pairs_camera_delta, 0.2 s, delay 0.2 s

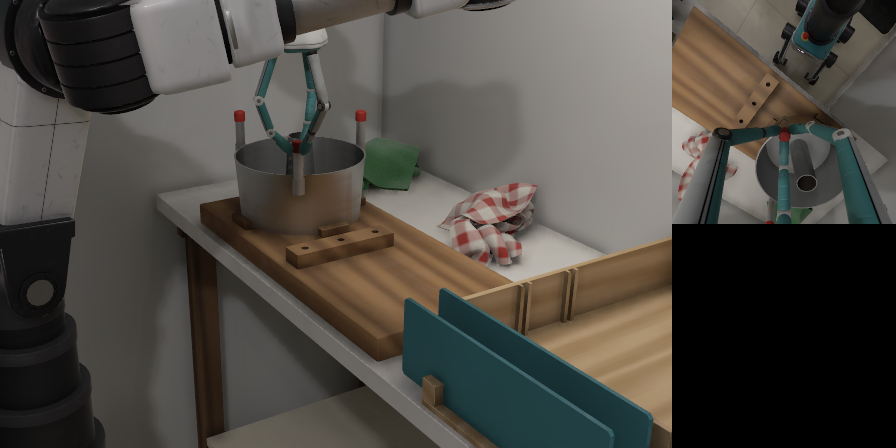R -54 -113 1331, 0 93 38, -64 -29 72, 11, tips 0 -11 197, 11 6 198, -10 6 198. Camera 1333, 0 -93 -37

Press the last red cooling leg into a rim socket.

position x=+1 y=-3 z=-1 rotation rx=-0.2 ry=+0.0 rz=+0.0 grip=+22 thumb thumb_x=+0 thumb_y=+26 thumb_z=-11 index index_x=-35 index_y=-20 index_z=-19 middle middle_x=+33 middle_y=-20 middle_z=-18
